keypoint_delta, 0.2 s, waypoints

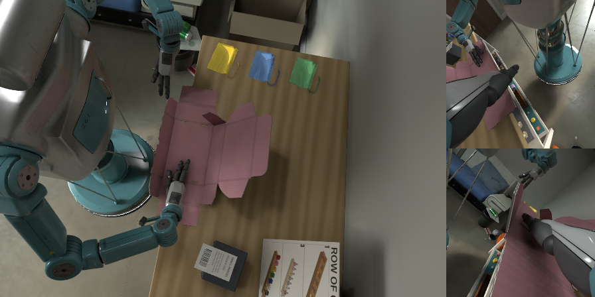R -67 1161 214, 9 95 30, 22 -31 92, 30, tips 55 104 74, 26 143 97, 4 154 102. L -114 1050 638, 5 93 36, 12 -36 92, 27, tips 56 -104 74, 27 -143 97, 4 -150 107. Base. Camera 1919, 8 95 30, 100 -8 0

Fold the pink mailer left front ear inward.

R501511503496498496490512470t500501500i498495506m501472522 L517515491498502494499498502t500500500i500499499m500496495 B500500500
